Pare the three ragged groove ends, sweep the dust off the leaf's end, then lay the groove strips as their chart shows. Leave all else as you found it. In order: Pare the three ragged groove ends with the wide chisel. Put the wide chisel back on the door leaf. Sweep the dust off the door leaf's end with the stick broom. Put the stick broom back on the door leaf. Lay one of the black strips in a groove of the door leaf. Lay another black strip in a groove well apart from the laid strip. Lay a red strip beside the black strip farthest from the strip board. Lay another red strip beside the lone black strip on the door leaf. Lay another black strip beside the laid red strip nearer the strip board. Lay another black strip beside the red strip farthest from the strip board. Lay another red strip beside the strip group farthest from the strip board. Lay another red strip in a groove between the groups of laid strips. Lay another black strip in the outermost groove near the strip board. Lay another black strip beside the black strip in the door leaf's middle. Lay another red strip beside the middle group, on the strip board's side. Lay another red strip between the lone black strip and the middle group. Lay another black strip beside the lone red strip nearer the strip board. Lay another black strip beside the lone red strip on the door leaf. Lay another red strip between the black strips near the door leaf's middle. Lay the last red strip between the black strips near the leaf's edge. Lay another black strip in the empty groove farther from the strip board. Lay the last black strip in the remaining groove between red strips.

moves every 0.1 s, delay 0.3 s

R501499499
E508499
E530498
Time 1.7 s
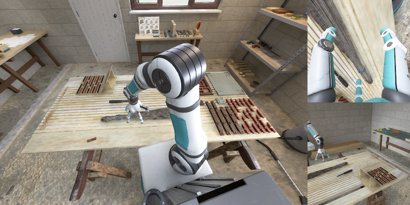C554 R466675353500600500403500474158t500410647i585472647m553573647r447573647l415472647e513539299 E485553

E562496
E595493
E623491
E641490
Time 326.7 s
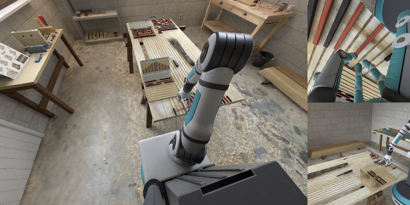C557 R562686380503600507400502507020t500482646i613464629m511515646r490514646l389464631e547542314 E485556

R491497525499519502500
R491497525499519501500
R491497524500518501500
R490497524500518501500
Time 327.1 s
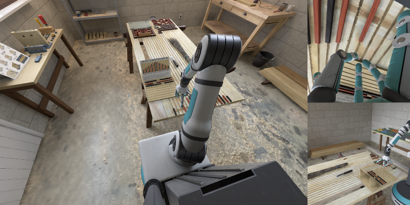C557 R558685391502600505406500535020t500482646i613464629m511515646r490514646l388464630e545546320 E485556

R491497525500519501500
R491497525499519501500
R491497525499518501500
R491497525500518501500
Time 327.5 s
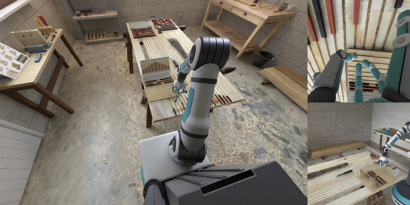C557 R554684402503600503420500560020t500482646i613464629m511515646r490514646l388464630e543550326 E485556

R490497526500518501500
R489498528500518501500
R487501535500517501500
R485504541500516501500
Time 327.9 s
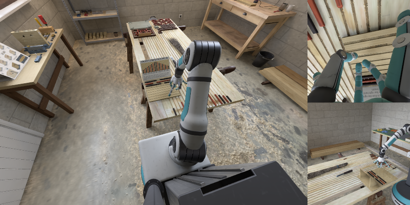C557 R550683413502600501440500580020t500482646i613464629m511515646r490514646l388464630e542556333 E485556

R484506544500515501500
R485507542500513501500
R488505532500510501500
R492502520500506501500
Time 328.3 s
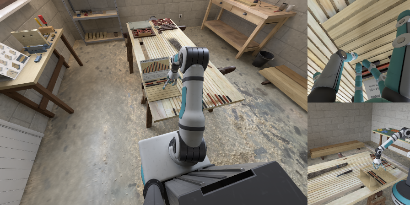C557 R544684430501600500463500593020t500482646i613464629m511515646r490514646l388464630e540566342 E485556

R497500509501503501500
hold
hold
R500499499
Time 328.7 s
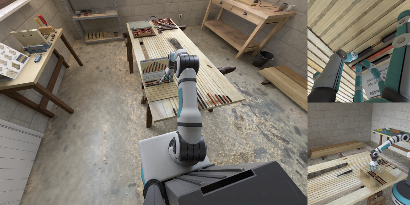C557 R540687442500600499475501597020t500482646i613464629m511515646r490514646l388464630e538579350 E485556

R500500499
R501504499
R502508498
R502511499
R501512499
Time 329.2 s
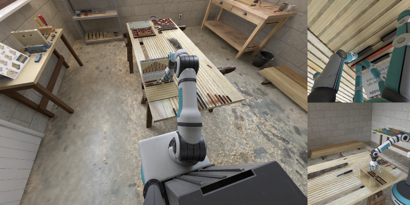C557 R539687442500600500476500597020t500482646i613464629m511515646r490514646l388464630e538580350 E485556

R500509499
R500505499
R500503499m500501501
Rr499502501
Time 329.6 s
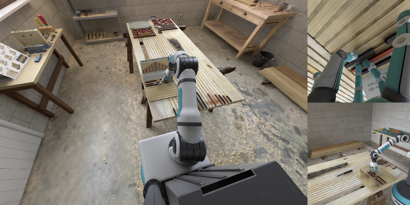C557 R540692442500600500476500597020t500482646i613464629m510514646r490514646l388464630e538582351 E485556

hold
Rt500501500m500501501r500501501l499500499
Rt500504500m498498501r499502501
hold
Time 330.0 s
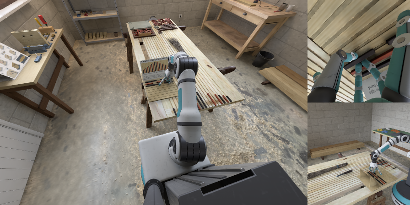C557 R540693442500600500476500597017t500482646i613464629m510513645r490512646l388464630e538583352 E485556

Rt500504500m501502501
Rt500501499m499499499r501500500
Rt500504497i498501502m497496497r503497498l500500499
Rt500508495i495502504m495493495r505494496l503501503
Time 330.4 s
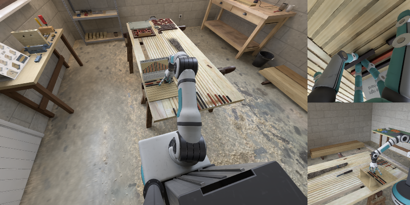C557 R540693442500600500476500597014t500484646i613464629m509511647r490512645l389464631e538583352 E485556

Ri494502505l506502505
Ri494502505r503496498l506502504
Ri494502505m497494497l505502504
Ri494502504l506502504
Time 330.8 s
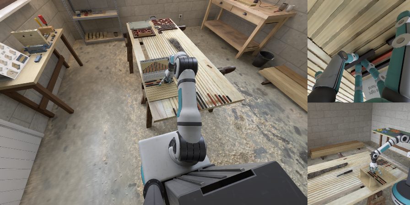C557 R540693442500600500476500597012t500486646i611464631m508511645r491511645l392465634e538583352 E485556

Ri494502504l507502504
Ri493502504l504501503
Ri494502504l505501503
R500498499
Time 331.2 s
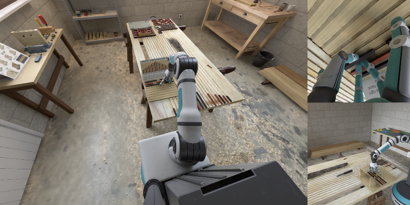C557 R540693442500600500476500597011t500486645i603467637m507511645r492511645l398467639e538583352 E485556

R500496499i495501503m498494497r501495498l501500500
R501490499i495501503l500501500
R501485497500499500500i495501503l501501500
R503482489500496499500i496502502m498493496l502501501
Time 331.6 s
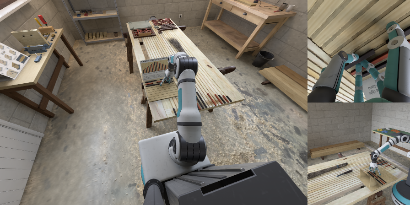C557 R540693442500600500476500597011t500486645i596469641m507511645r492511645l406469643e538583352 E485556

R505483480500493499500
R508486468501488500500m498493497l503501501
R511490459501484500500
R512492455500482499500
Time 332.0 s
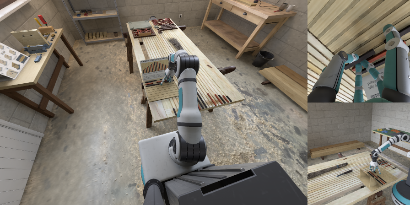C557 R540689441500600500474500597011t500486645i591470644m507511645r492511645l406470643e538578349 E485556

R511495457500482499500r501494497l502500501
R510498462500481499500
R509500466500481499500
R508501468501482499500
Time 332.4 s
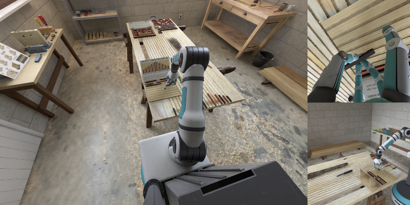C557 R544684427501600501456499590011t500486645i589471645m508511646r492511645l410471645e540563339 E485556

R508502470501482499500
R508502471500481498500
R508502471500481498500
R508502470501482499500m499493496
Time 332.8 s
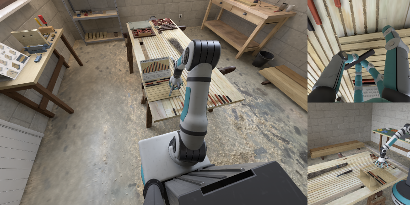C557 R548683409502600503430499571011t500486646i589472645m507510646r492510645l411471645e541554331 E485556

R508502470501482499500
R508502470500482499500
R507502471500482499500
R507502471500482499500
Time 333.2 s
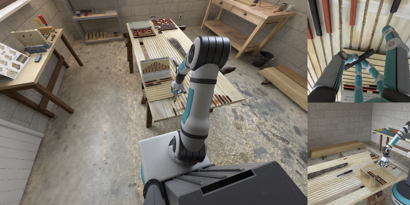C557 R551685397503600505412500548011t500486646i589472645m507510646r492510645l411471645e542548324 E485556

R508502471501482499500
R508502470501482499500
R508502470500481499500
R508503471500481499500
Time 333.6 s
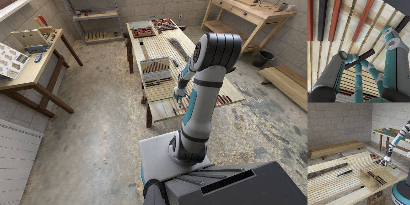C557 R554686384503600506403501522011t500486646i589472645m508510645r492510645l411471645e543544317 E485556

R508503472501482499500
R507505476501485499500
R505508481500489499500
R503509489500494500500t500508496m500493497r500494497
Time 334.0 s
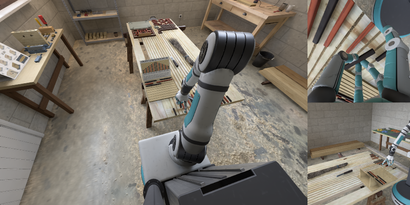C557 R557687372502600508400502494011t500486646i589472645m508510645r492510645l411471645e545540311 E485556

R501507495500497500500
hold
R500501499
hold
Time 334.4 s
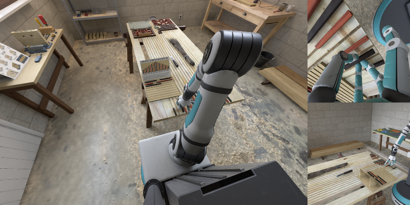C557 R560691364501600509403503477011t500486646i589472645m508510645r492510645l411471645e546540310 E485556

hold
R500503500
R500506500500501500500
R500506500
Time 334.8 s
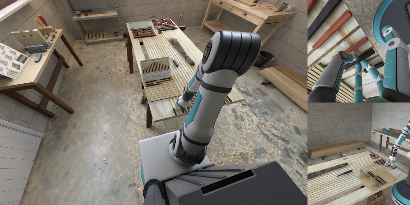C557 R560692364501600509403503476011t500485646i589472645m508510645r492510644l411471645e546540310 E485556

R501505500
R502503500
R504502500
R501501499
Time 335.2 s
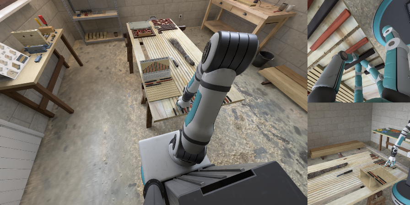C557 R559694364501600509403503477011t500485646i589472645m508510645r492510644l411471645e547541312 E485556

R498501498
R499501499
R502501500
Rt500509495m500493497r499495498
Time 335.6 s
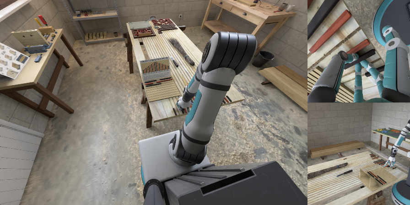C557 R560695364501600509403503477011t500485646i589472645m508510645r491510644l411471645e547542314 E485556

R500500499t500507496m500495498r500496498
Rt500502499m500498499r500498499
Rt500499500m501500500r500500499
Rm501500500r499500500
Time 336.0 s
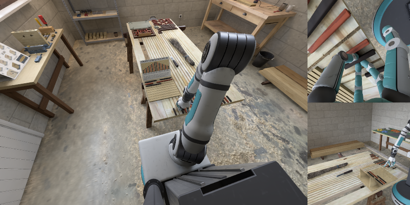C557 R560696364501600509403503477011t500486646i589472645m508510645r491510645l411471645e548542314 E485556

Rt500499500m501501500r499500500
Rt500499500r499501500
Rm501501500
R500499499t500498500m501501500r499501500
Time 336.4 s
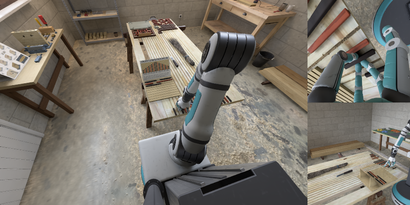C557 R560696364501600509403503477013t500484646i589472645m508511645r491511644l411471645e547542314 E485556

R500498499m502501500r499500500
Rm501500500
Rr500499500
hold
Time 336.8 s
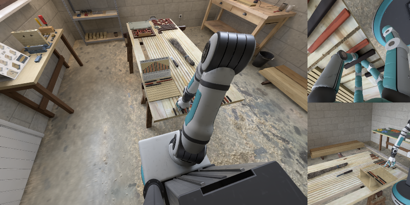C557 R560696364501600509403504477016t500483646i589472645m509512645r490512645l411471645e547542314 E485556

Rr501499500
R500499499t500501500
R500498499
R500496499
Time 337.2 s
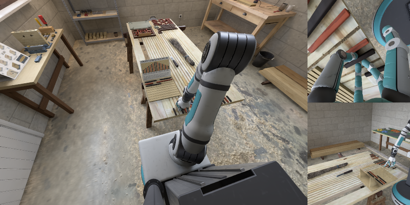C557 R560696364501600509403504477017t500482646i589472645m510512645r490512645l411471645e547542314 E485556

R500491500
R500487500i509497495r500501500l491497495
R497484502500502500500t500499500i513495492m500501501r499502501l487496492
R494483506500505501500t500499501i517494489m500502501r499503502l487496492
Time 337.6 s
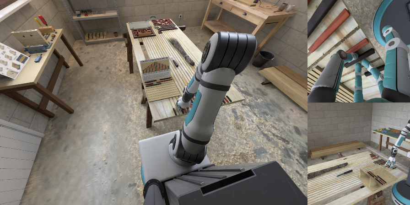C557 R560695364501600509403504477016t500483646i589472645m510512645r490511645l411471645e547542313 E485556

R488487514500511501500i513495491l487496491
R483492519499515501500i510497493m501501501
R479496522499517501500i506498495l492498494
R478497524499519501500l494498495
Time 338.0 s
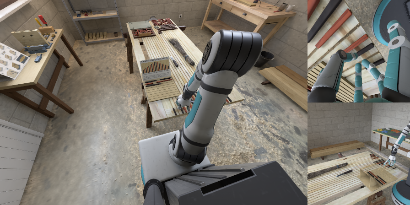C557 R558689365501600509402503480018t500482646i601467638m510513646r490513646l400468639e545539308 E485556

R478497524499519501500
R478497523500519501500i503499497
R478497523500519501500
R478497524500519502500
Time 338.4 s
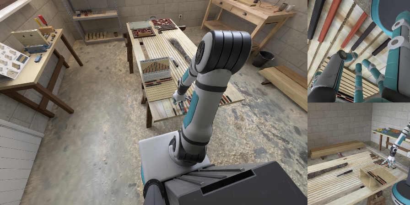C557 R550686375503600507400502506020t500482647i610464631m511514647r490514647l390464631e541540312 E485556

R478497524499519502500
R478497523499518502500
R478497523500518501500
R479496524500519501500
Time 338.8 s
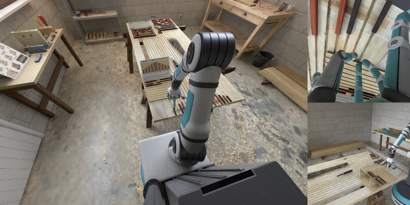C557 R540685385503600506406501534020t500482647i611464631m511514647r490514647l388464630e537543318 E485556

R479497524499519501500
R479497524499519502500
R478497523500519502500
R478496523500518501500
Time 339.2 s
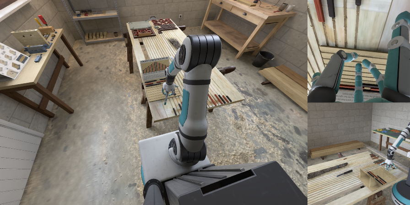C557 R531684396503600504419500559020t500482647i611464631m511514647r490514647l388464630e533548324 E485556

R477497524500518501500
R476499526500518501500
R473501530499517501500
R470503534499515501500
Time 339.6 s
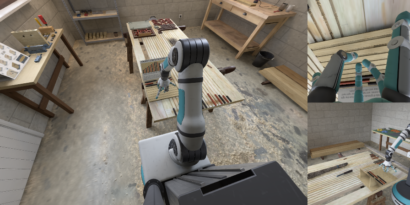C557 R521683406502600502439500580020t500482647i611464631m511514647r490514647l388464630e529553330 E485556

R468506536500513501500
R469507534501512501500
R476505525501509501500
R485502516500505501500
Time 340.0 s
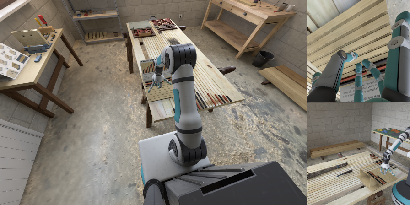C557 R509684420501600500462501592020t500482647i611464631m511514647r490514647l388464630e524562338 E485556

R494500507
R499500502501501501500
R501499500
hold
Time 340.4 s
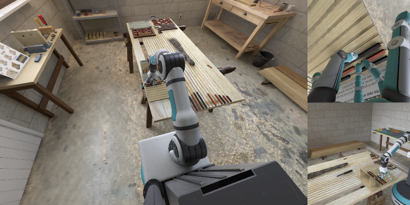C557 R498686431501600499475501597020t500482647i611464631m511514647r490514647l388464630e519573345 E485556

hold
hold
R502499499
hold
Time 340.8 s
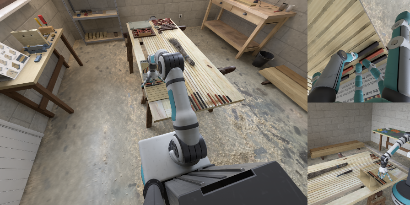C557 R498686432500600500476500597020t500482647i611464631m511514647r490514647l388464630e519574345 E485556

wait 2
R504503500
R507508500
R507512500
R505513500
